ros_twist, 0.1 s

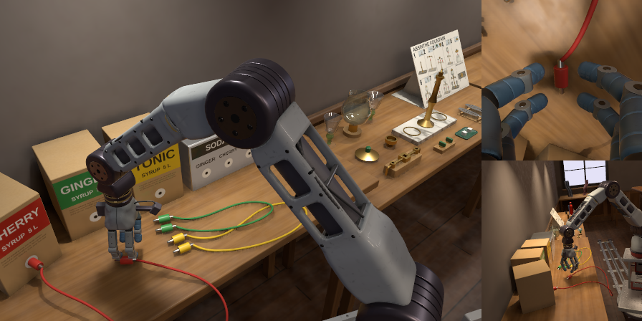R 717 -421 945, 3 -1 -100, 28 96 0, 32, tips 18 -24 146, 18 24 147, -18 24 146, -18 -24 146. Base. Camera 659 304 1682, -24 -77 -58, -95 30 0

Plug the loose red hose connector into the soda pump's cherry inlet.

twist: {linear: {x: -0.019, y: 0.006, z: -0.104}, angular: {x: 0.01, y: 0.03, z: -0.01}}
gripper: {position: 0.032}
thumb: {thumb_x: 0.000, thumb_y: 0.000, thumb_z: 0.000}
index: {index_x: 0.000, index_y: 0.000, index_z: 0.000}
middle: {middle_x: 0.000, middle_y: 0.000, middle_z: 0.000}
ring: {ring_x: 0.000, ring_y: 0.000, ring_z: 0.000}
cmd_vel: {linear: {x: 0.000, y: 0.000}, angular: {z: 0.00}}
